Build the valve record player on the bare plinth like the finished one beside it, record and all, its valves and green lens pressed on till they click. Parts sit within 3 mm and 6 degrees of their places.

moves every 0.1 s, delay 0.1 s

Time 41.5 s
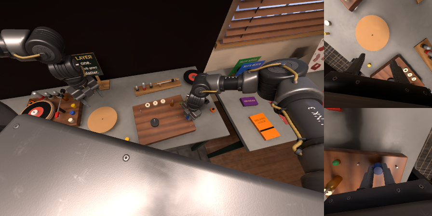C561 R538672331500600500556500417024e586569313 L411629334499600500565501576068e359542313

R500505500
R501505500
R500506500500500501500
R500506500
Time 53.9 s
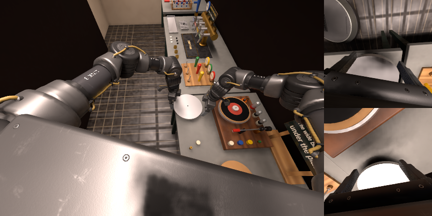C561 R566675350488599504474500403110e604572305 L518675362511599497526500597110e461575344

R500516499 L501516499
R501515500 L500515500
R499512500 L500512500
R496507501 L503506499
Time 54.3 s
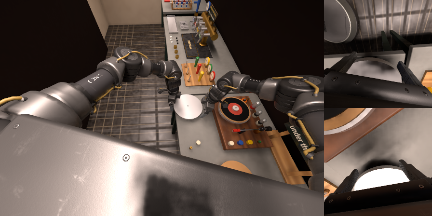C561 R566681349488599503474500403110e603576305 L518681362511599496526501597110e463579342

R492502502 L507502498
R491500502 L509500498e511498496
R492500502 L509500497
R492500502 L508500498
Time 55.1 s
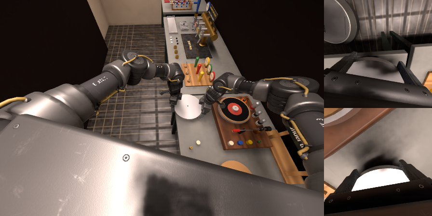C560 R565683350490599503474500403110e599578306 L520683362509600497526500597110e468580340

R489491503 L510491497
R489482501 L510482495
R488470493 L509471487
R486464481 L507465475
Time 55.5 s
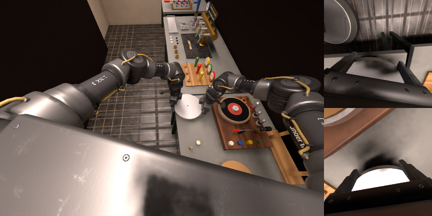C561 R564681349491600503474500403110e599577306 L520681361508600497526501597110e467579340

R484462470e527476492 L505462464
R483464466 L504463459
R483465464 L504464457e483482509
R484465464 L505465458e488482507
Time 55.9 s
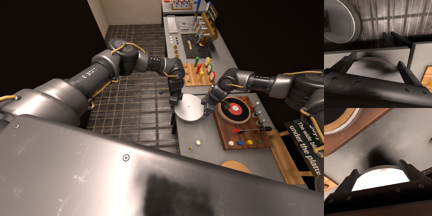C561 R563669340491600503474501404110e609568304 L519669351508600498526500597110e459572345

R484465465 L505465458e490482506
R484466464 L505466457
R484467467 L504467460
R484470470 L505470464
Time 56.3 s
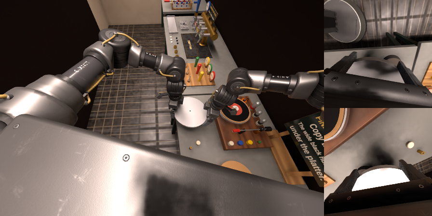C561 R561658325491600503473501404110e616562300 L516658337508600498525500597110e456565347

R485477478 L506476472498501496500
R487483485500498504500 L507483479
R488489494 L509489487
hold
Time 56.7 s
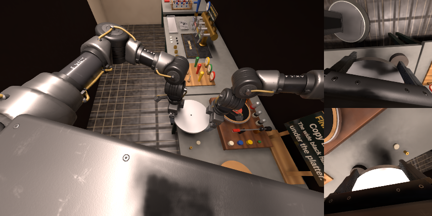C561 R559650315491600503473500404110e619557299 L515650327508600498525500597110e456561348

hold
hold
hold
B499500498
B497500495
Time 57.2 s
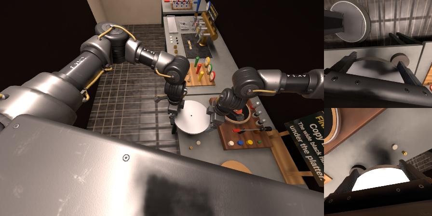C561 R559649314491600502474500404110e619557298 L515649326507600497525501597110e456561348

B495500491
B493500488
L510495495 B492500486
B491500485
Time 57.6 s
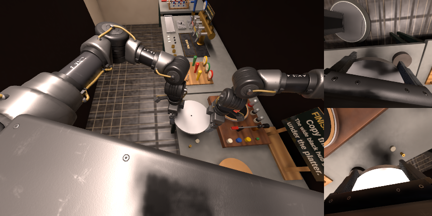C561 R559649314491600502474499404110e619557299 L515649326507600497525501597110e455561348

B491500483
B490500482
B490500482
B490500482
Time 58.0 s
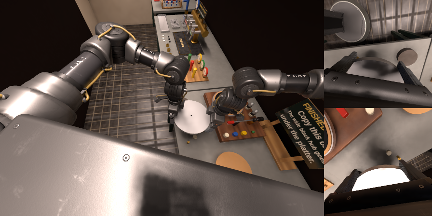C561 R559649314491600502474499404110e618557300 L515649326508600497525501597110e455561348

B490500483
B490500484
B491500485
B492500486
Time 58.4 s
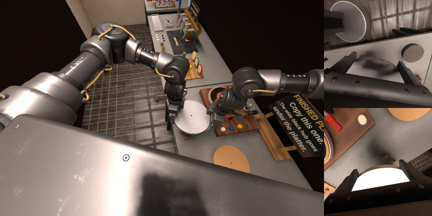C561 R559649315491600502474500404110e618557300 L515649326508600497525501597110e455561348

B494500489
B495500492
B497500495
hold
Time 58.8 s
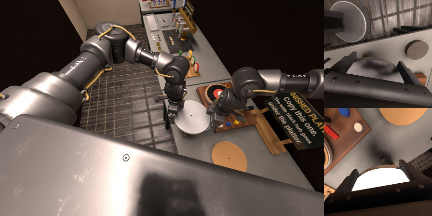C561 R559649315491600502474500404110e619557299 L515649326507600497525501597110e456561348

B496500494
B488500481
R490496501 B478501463
R491495497502499504500 L512494492 B470502446
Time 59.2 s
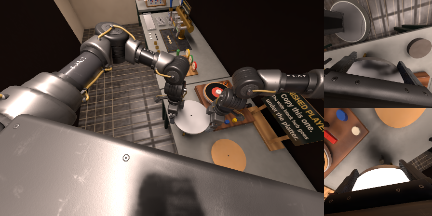C561 R559649314491600501474499404110e618557299 L515649325508600496525502597110e455561347

B462502434
R492495497 B459503429
L510495494 B458503428
B461503432
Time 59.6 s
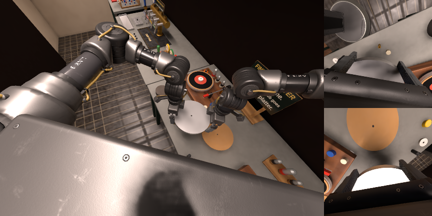C560 R559649315491600502473500404110e616557305 L515649326507600497525501597110e452561350

B466502443
B475501457
L509496498 B485501475
R488497506 B494501488
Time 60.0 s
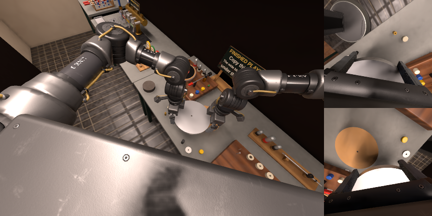C560 R559649315491600502473500404110e618557302 L515649326507600497525501597110e455561350

L508497501 B499501489
L508497500 B501501477
B500501460
B500501446
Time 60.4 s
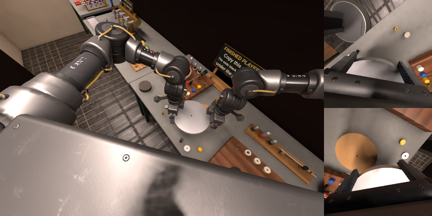C561 R559649314492600502473499404110e619557299 L515649325508600497525501597110e455561346

R494496498 L514494492 B500501436
L513495494 B500501429
B500501423
L509496497 B500501423
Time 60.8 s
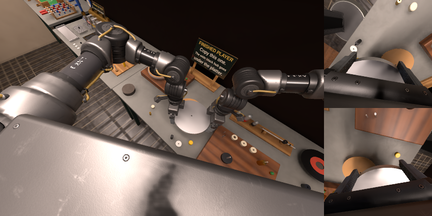C561 R559649314491600502473500404110e616557302 L515649326508600497525501597110e452561347

B500501424
B500501428
B500501437
B501501447
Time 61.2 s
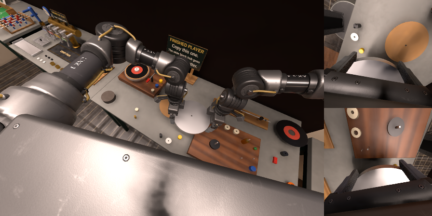C561 R559649314491600502473500404110e617557301 L515649326507600497525501597110e453561347

B501501459
B501501473
R487496503 L508496497
R487495503
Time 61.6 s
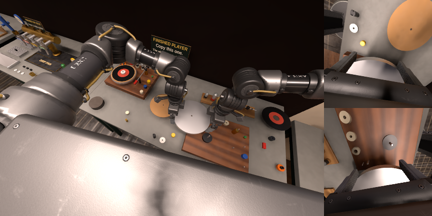C561 R559649314491600502473500404110e619557299 L515649326507600497525501597110e456561348

L508495496
hold
hold
hold
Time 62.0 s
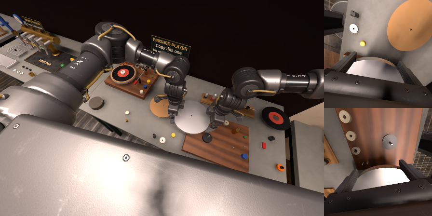C561 R559649314492600502474500404110e619557298 L515649326508600497525501597110e456561348

hold
L510496496 B500500500
hold
R491497500 L512497494
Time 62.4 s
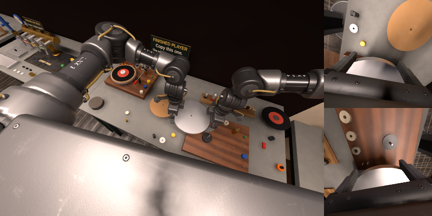C561 R559649314491600502474500404110e619557299 L515649326507600497525501597110e456561348

R497499496 L518498490
R505501490 L526500483
R514504483502498504500 L534502476e528502492
R520506478 L540505470500500496500e536498489
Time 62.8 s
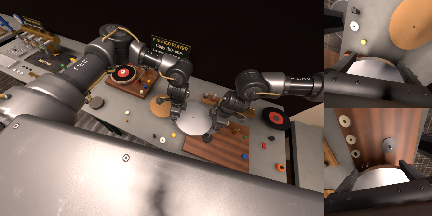C561 R563650311492600502474500404110e622558296 L518650323508600497525501597110e459562347

R524507474501498504500 L544506467e542499485
R525507473501498504500 L545506466499500495500
R525507473 L545506466499500495500
R523508475501498504500 L543507468
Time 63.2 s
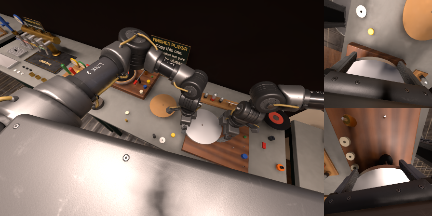C561 R575654302491600503475500403110e632560285 L530654313507600497524501597110e473563342

R519510478 L540509471
R512512484500498504500 L533511477
R502512492 L523511485
R493509499 L514509492500500495500e504513494
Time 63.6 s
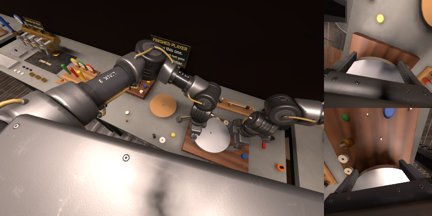C560 R585659294491600503476500403110e641563272 L540659304507600497523501597110e485568335

R488504502 Le499510498
hold
hold
hold
